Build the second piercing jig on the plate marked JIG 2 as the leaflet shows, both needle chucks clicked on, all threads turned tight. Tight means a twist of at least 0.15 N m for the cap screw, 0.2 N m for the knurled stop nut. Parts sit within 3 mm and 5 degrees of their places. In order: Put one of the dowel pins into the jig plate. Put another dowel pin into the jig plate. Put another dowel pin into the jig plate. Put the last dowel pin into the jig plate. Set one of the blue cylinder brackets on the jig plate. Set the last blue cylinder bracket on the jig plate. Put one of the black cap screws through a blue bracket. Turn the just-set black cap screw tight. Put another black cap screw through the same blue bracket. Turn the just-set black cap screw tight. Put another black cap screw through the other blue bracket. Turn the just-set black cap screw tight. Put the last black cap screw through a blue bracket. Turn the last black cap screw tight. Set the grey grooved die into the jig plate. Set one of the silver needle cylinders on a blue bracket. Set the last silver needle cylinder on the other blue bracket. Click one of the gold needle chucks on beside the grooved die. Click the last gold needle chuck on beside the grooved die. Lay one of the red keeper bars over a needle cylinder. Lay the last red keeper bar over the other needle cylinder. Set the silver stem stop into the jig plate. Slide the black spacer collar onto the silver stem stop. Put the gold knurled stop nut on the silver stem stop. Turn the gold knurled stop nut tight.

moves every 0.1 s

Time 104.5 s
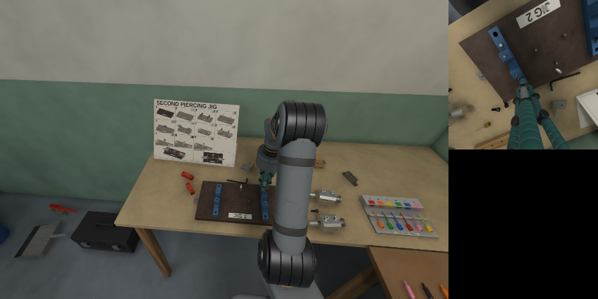C541 R542667378500600499402499480012e538557332

R500499501501498500500
R500500499500479500500
R500499499500458500500
R500499500500449500500
R500500500500448500500e509498501
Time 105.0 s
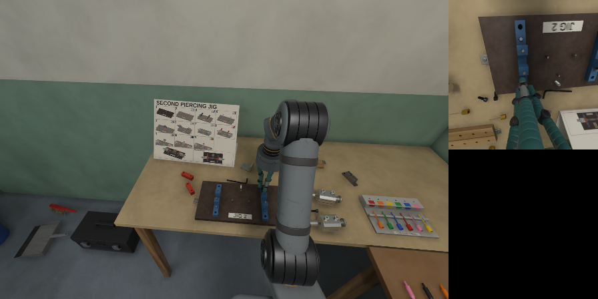C541 R542666379500600499424499435017e539557332

R500500500500448501500
R501500500500448501500
R500500500500448501500
R499500499500448501500
R500500500500448501500
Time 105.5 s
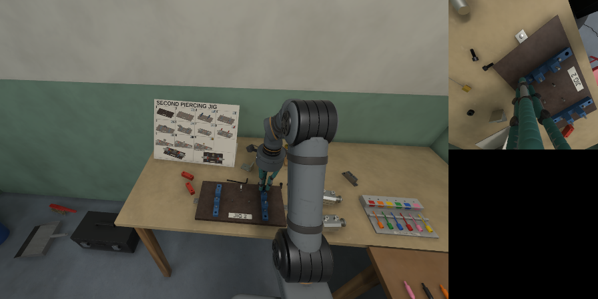C541 R542666378500600499513499401017e543556332

R501500500500448501500
R500500500500448500500
R500500500500448500500
R500500500500448501500
R500500500499448501500
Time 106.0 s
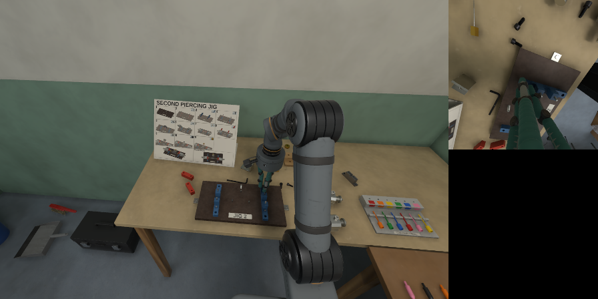C541 R542666378501600499590499457017e546556332

R500500500500448501500
R500500500500448501500
R500500500500449500500
R500500500500448500500
R500500500500448501500
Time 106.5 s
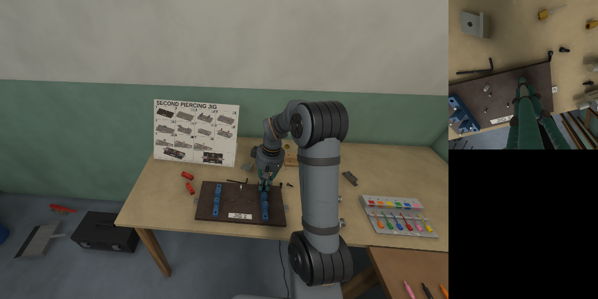C541 R542666378501600499586499552017e548557332

R500500500500448501500
R500500500500448501500
R500500500500448500500
R500500500500448500500
R500500500500448500500
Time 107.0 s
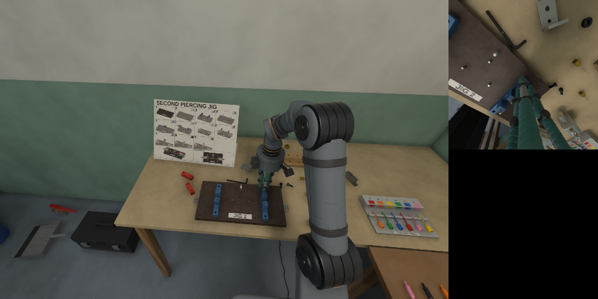C541 R542666379501600500504500600017e550558332

R500500500500448501500
R500500500500448501500
R500501500500448500500
R500501500500451500500
R500501500500466500500
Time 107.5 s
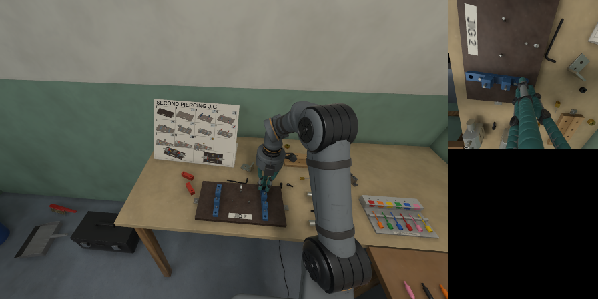C541 R542666378500600499420501559017e552559332

R500500500500483500483
R500500500500493500500
hold
R500500500500499500500
hold
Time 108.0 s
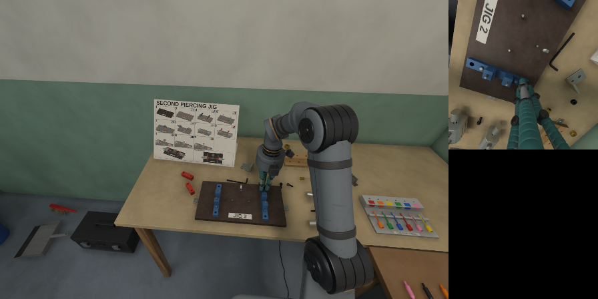C541 R542667378501600499411501545011e552559332

hold
R500500500500523500500
R500500500500545500500
R500500500500552500500
R500500500500552500500
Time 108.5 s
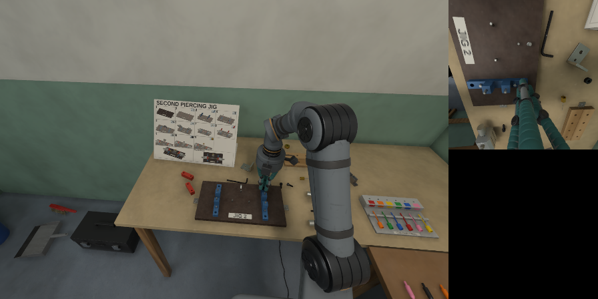C541 R542667378500600500446501584010e551558332

R500500500500552500500
R500500500500553500500
R500500500500552500500
R500500500500552500500
R500500500500552500500
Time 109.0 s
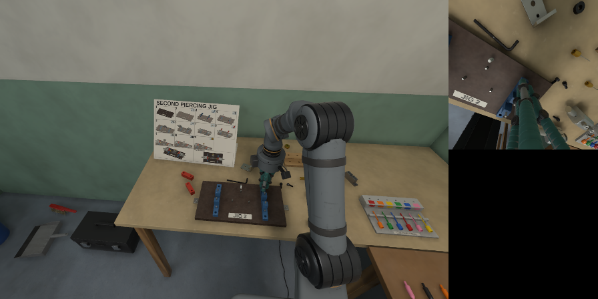C541 R542667378501600500541500591010e549557332

R500500500500552500500
R500500500500553500500
R500500500500553500500
R500500500500553500500
R500500500500552499500
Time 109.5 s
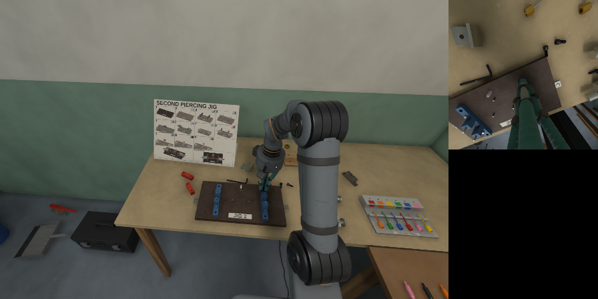C541 R542667378501600500599499514010e547557332

R500500500500552499500
R500500500500553500500
R500500500500552500500
R500499500500552500500
R500499500500553500500
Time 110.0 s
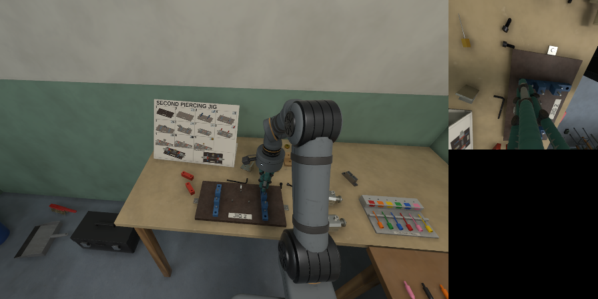C541 R542667378501600499566499425010e544556333

R500499500500552499500
R500499500500552499500
R500499500501552499500
R500499500501552499500
R500499500500553500500
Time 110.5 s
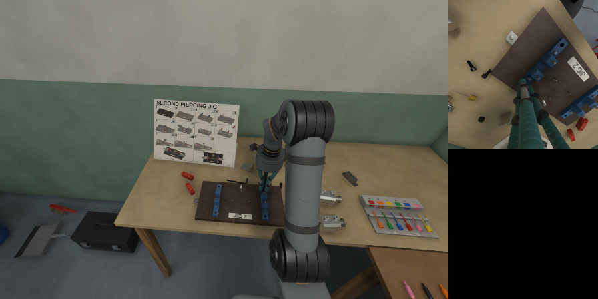C541 R542667378501600499473499404010e541556332

R500499500500553500500
R500499500500552499500
R500499500500552499500
R500499500500549500500
R500499500500532500500
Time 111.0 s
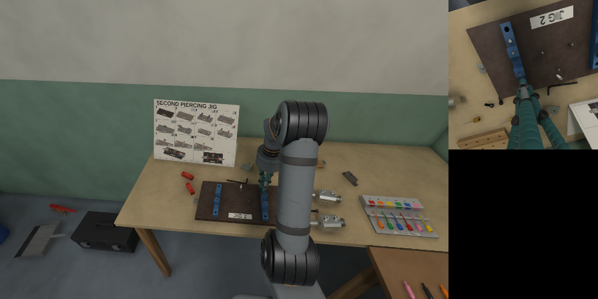C541 R542667378500600499405500470010e539557332

R500499500500513500510
R500499500500504500507
R500499500500498500500
R500500500500481500500
R500500500500462500500
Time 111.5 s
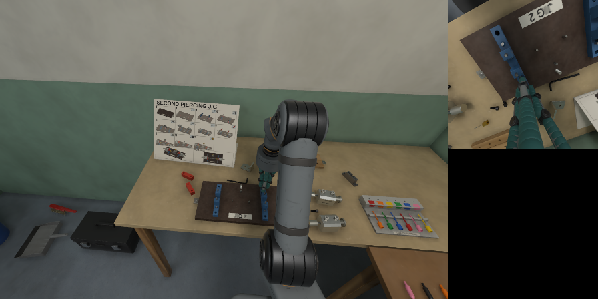C541 R542666378500600499403500476018e539557332

R500499500500453500500
R501499500500452500500
R500500500500452500500
R500501500500451500500
R500502500500450500500
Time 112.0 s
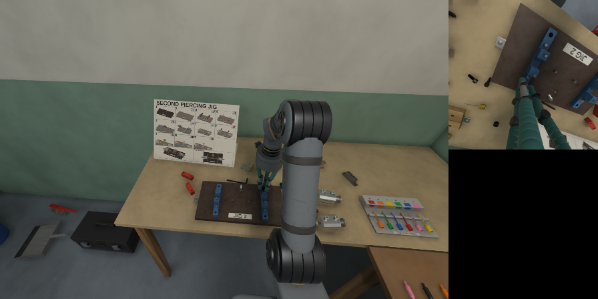C541 R542666379501600499465500406018e541556332

R500502500500450501500
R500502500499451501500
R500502500499454500483
R500501500500470500500
R500500499500488501500
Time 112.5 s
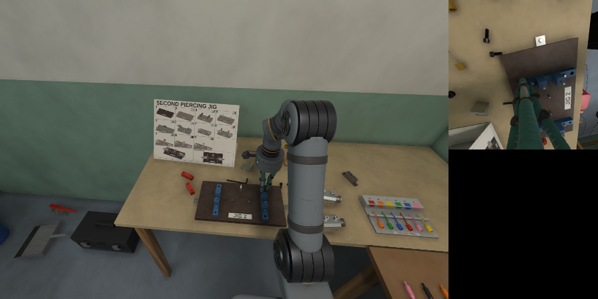C541 R542667378501600499545498411013e543557333

hold
R500500500500500500500
hold
hold
R500499500500522500500
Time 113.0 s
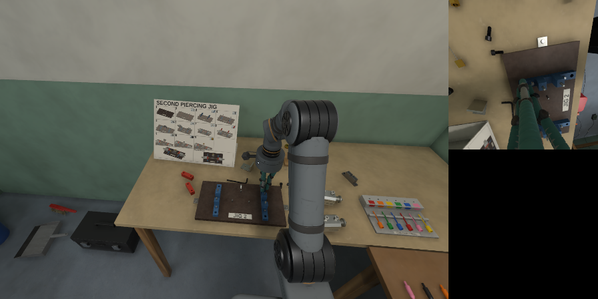C541 R542667378501600499548499412011e543557333

R500499500500543500500
R500499500500550499500
R500499500500550499500
R500499500501551499500
R500499500501548499510
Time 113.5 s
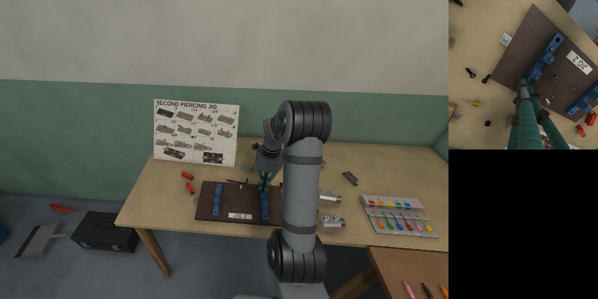C541 R542668378501600499461499408010e540557333

R500499500500530500507
R500500500500508500500
R500501500500481500500
R500500500500459500500
R500500500500450500500
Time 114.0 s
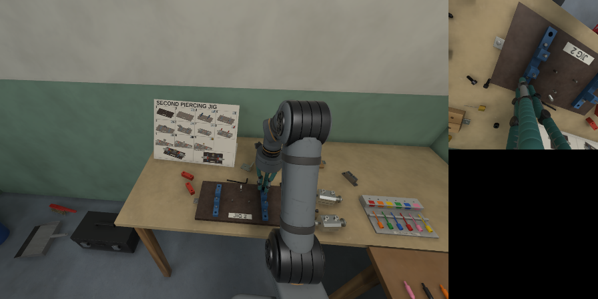C541 R542667378501600499464499407018e540557333

R500500500500449500500
R500500500499450500500
R500500500499453501482
R500500500500470501500
R500500500500492501500
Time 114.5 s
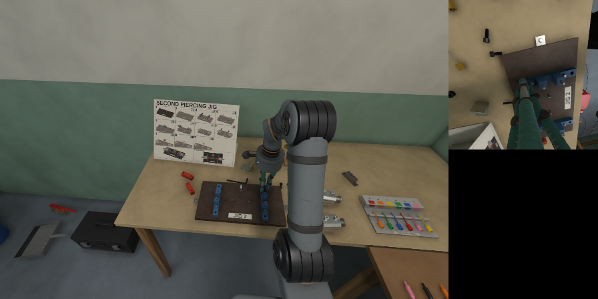C541 R542667378501600499545499411012e542557333

R501500500500519500500
R501500500500540500500
R500500500500549499500
R500500500500551499500
R500500500500551499500
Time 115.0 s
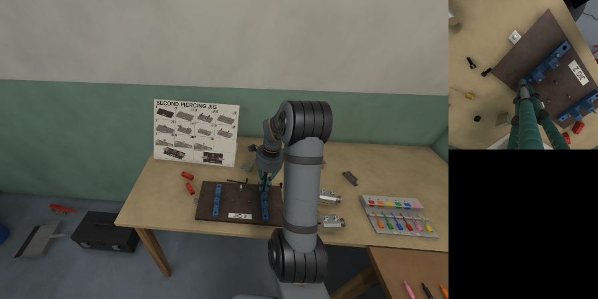C541 R542667378501600498479499402010e541557333

R500499500500547499510
R500499500500530499506
R500499500501509500500
R500500500500481500500
R500501500500459500500e508499501
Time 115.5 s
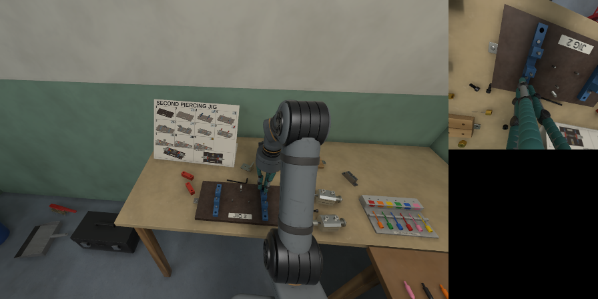C541 R542667378501600499448499415017e540557333

R500501500500451500500
R501500500500450501500
R500499500500449501500
R500500500500452501483
R500500500499470500500
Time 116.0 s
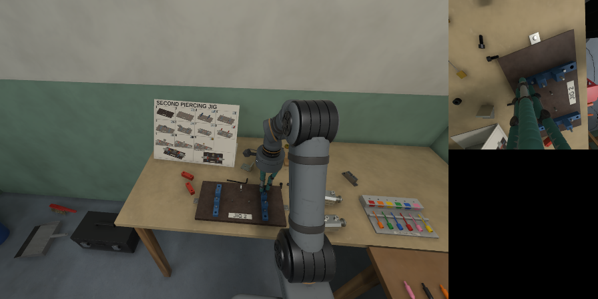C541 R542667378501600499538499408016e543556333

R500500500499492500500
R500500500500518500500
R500500500501540500500
R500500500501550500500
R500500500500551499500
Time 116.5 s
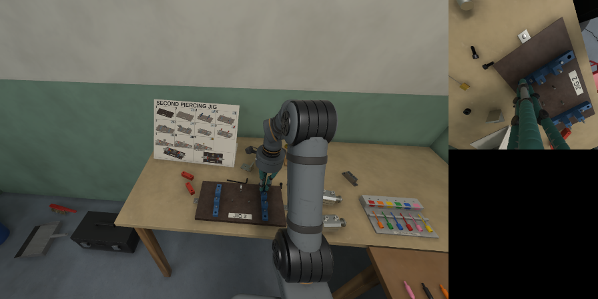C541 R542667378501600499509499400011e542557333

R500500500500551499500
R500500500500548499510
R500500500500530500507
R500500500500508500500
R500500500500481500500
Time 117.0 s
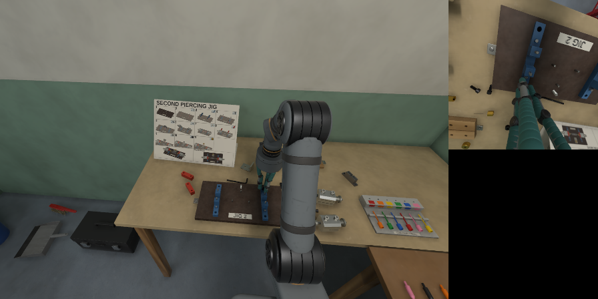C541 R542667378501600499438499421017e540557333

R500500500500460500500
R500500500500451500500
R500500500500449501500
R500500500500449501500
R501500500500453500483
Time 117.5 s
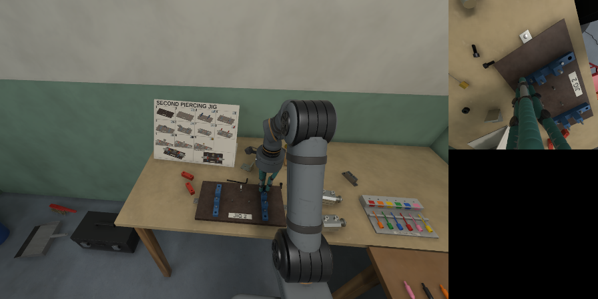C541 R542667378501600499521499402018e542557333

R500500500500470500500
R500500500500491501500
R500500500500518500500
R500500500500540500500
R500500500500550500500
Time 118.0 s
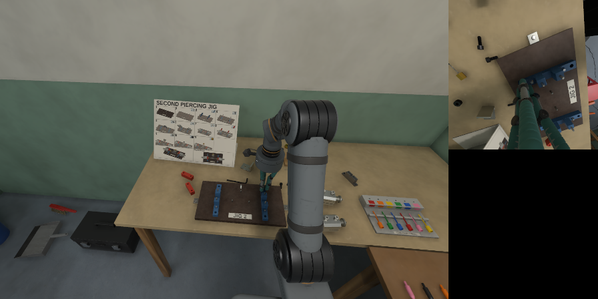C541 R542667378501600499518499402011e543557333

R500500500500552500500
R500500500500551499500
R500500500500547499510
R500500500500530499507
R500500500500508500500
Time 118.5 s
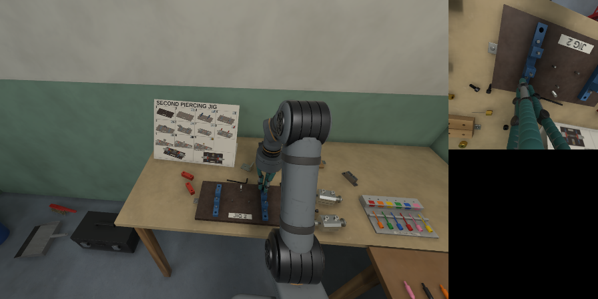C541 R542667378501600499439500421017e540557333

R500500500500481500500
R500500500500460500500
R500500500500451500500
R500500500500449501500
R500500500499449501500
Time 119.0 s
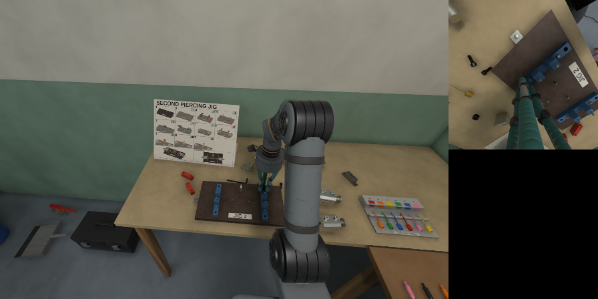C541 R542667378501600499502499400018e542557333

R500500500499453500483
R500500500500470500500
R500500500500491501500
R500500500500518501500
R500500500500541500500
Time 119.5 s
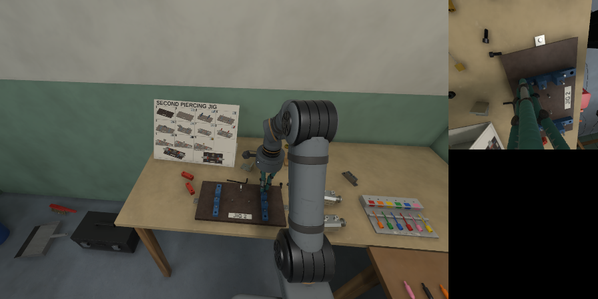C541 R542667378501600499535499407011e543557333

R500500500500550499500
R500500500500551499500
R500500500500550499500
R500500500501547499510
R500500500501531499507
